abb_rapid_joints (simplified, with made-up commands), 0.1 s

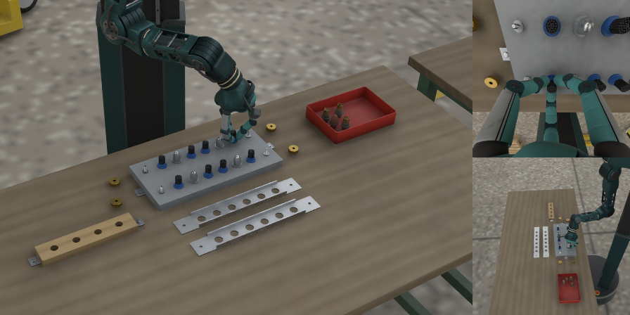R joints -48 -15 116 26 -70 139, 224 228 44, 0 0 -100, -5 -100 0, 11, tips 0 -12 153, 12 7 153, -13 8 152. Torso joints 813. Base. Camera 1784 60 1229, -77 9 -63, 8 100 4
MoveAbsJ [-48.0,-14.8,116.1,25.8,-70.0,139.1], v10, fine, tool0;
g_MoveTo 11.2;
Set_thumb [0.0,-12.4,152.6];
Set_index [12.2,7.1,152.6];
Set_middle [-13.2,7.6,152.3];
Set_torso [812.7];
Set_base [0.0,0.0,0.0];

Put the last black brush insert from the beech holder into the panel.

MoveAbsJ [-48.0,-14.8,115.4,25.8,-69.3,138.8], v30, fine, tool0;
g_MoveTo 0.0;
Set_thumb [0.0,-10.4,151.6];
Set_index [10.2,6.1,151.5];
Set_middle [-11.2,6.6,151.3];
